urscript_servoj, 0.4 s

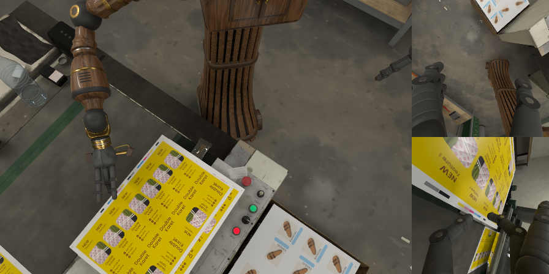R joints -15 60 94 57 -22 2, 572 -547 175, 81 3 -58, 58 3 81, 26, tips 0 -23 145, 23 101 130, 0 21 147, -23 101 130. L joints -12 140 121 -49 56 -66, 435 369 443, 0 0 -100, 0 -100 0, 126, tips 0 76 145, 23 -74 147, 0 -74 147, -23 -74 147. Torso joints 935. Camera 857 -283 1258, -36 6 -93, 15 99 0
servoj([-0.2614, 1.0392, 1.6345, 0.9909, -0.3923, 0.0393]) # right
rq_move(203) # right
set_thumb([0.000, -0.023, 0.145]) # right
set_index([0.023, 0.101, 0.130]) # right
set_middle([0.000, 0.021, 0.147]) # right
set_ring([-0.023, 0.101, 0.130]) # right
servoj([-0.2036, 2.4486, 2.1140, -0.8576, 0.9739, -1.1600]) # left
rq_move(0) # left
set_thumb([0.000, 0.076, 0.145]) # left
set_index([0.023, -0.074, 0.147]) # left
set_middle([0.000, -0.074, 0.147]) # left
set_ring([-0.023, -0.074, 0.147]) # left
set_torso([0.935])

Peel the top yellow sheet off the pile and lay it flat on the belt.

servoj([-0.2648, 0.9777, 1.5966, 1.0131, -0.3702, -0.0513]) # right
rq_move(204) # right
set_thumb([0.000, -0.022, 0.145]) # right
set_index([0.023, 0.103, 0.129]) # right
set_ring([-0.023, 0.103, 0.129]) # right
servoj([-0.2014, 2.4479, 2.1164, -0.8594, 0.9739, -1.1578]) # left
